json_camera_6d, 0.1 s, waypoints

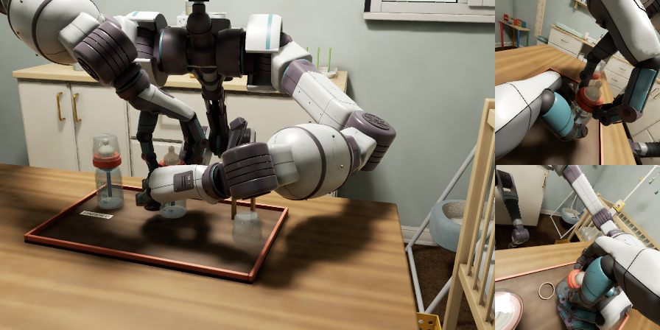R -156 -7 962, -2 94 33, 88 -14 45, 48, tips 21 23 153, 30 89 154, 6 93 155. L -156 59 972, -20 28 94, 97 -6 23, 48, tips 21 -20 153, 29 -88 155, 6 -89 155. Camera 436, 2 -94 -33
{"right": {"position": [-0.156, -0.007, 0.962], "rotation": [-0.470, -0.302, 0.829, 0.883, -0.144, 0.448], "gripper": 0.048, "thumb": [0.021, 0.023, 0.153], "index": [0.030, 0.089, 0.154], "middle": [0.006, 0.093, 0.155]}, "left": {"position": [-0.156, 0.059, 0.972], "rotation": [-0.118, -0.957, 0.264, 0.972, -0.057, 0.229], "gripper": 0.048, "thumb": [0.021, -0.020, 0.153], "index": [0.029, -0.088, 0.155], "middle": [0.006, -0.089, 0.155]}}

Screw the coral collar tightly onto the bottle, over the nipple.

{"right": {"position": [-0.156, -0.006, 0.962], "rotation": [-0.356, -0.307, 0.883, 0.934, -0.108, 0.340], "gripper": 0.032, "thumb": [0.026, 0.059, 0.144], "index": [0.029, 0.068, 0.149], "middle": [0.007, 0.079, 0.151]}, "left": {"position": [-0.157, 0.060, 0.972], "rotation": [-0.115, -0.961, 0.252, 0.974, -0.059, 0.221], "gripper": 0.033, "thumb": [0.024, -0.051, 0.147], "index": [0.029, -0.069, 0.150], "middle": [0.006, -0.079, 0.152]}}
